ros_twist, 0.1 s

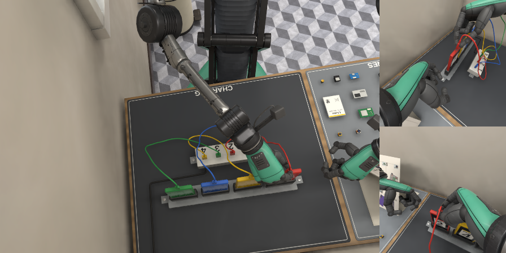R 572 161 191, -13 56 -82, 95 30 6, 0, tips 17 38 124, 16 55 125, 7 45 63, -10 43 56, -22 42 51. L 516 277 136, -39 -47 -79, -89 41 19, 13, tips 18 -27 107, 17 -67 108, 6 -44 74, -10 -40 66, -22 -39 59. Base. Camera 771 2 1021, -34 -13 -93, -10 99 -10

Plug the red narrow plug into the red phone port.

right_twist: {linear: {x: -0.002, y: -0.007, z: -0.012}, angular: {x: 0.00, y: 0.00, z: -0.10}}
right_gripper: {position: 0.000}
right_thumb: {thumb_x: 0.000, thumb_y: 0.000, thumb_z: 0.000}
right_index: {index_x: 0.000, index_y: 0.000, index_z: 0.000}
right_middle: {middle_x: 0.000, middle_y: 0.000, middle_z: 0.000}
right_ring: {ring_x: 0.000, ring_y: 0.000, ring_z: 0.000}
right_little: {little_x: 0.000, little_y: 0.000, little_z: 0.000}
left_twist: {linear: {x: 0.000, y: 0.000, z: 0.000}, angular: {x: 0.00, y: 0.00, z: 0.00}}
left_gripper: {position: 0.013}
left_thumb: {thumb_x: 0.000, thumb_y: 0.000, thumb_z: 0.000}
left_index: {index_x: 0.000, index_y: 0.000, index_z: 0.000}
left_middle: {middle_x: 0.000, middle_y: 0.000, middle_z: 0.000}
left_ring: {ring_x: 0.000, ring_y: 0.000, ring_z: 0.000}
left_little: {little_x: 0.000, little_y: 0.000, little_z: 0.000}
cmd_vel: {linear: {x: 0.000, y: 0.000}, angular: {z: 0.00}}
